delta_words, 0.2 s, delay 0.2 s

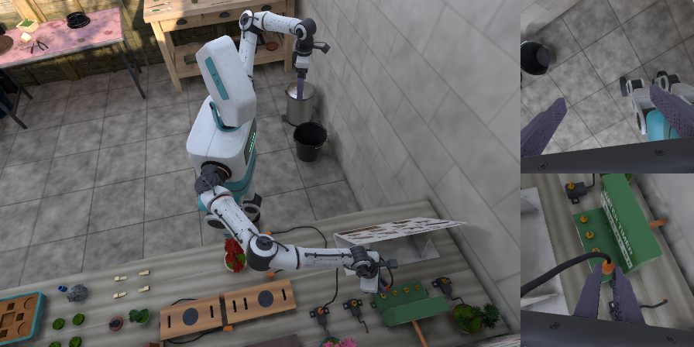R 384 1102 239, 51 84 -15, -27 0 -96, 17. L 135 831 1023, 0 100 0, -19 0 -98, 128. Base. Camera 1273, -5 83 56, 100 6 0

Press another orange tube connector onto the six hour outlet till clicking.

R right 0 tipaway 0 close 17 L right 1 tipaway 0 B596502530
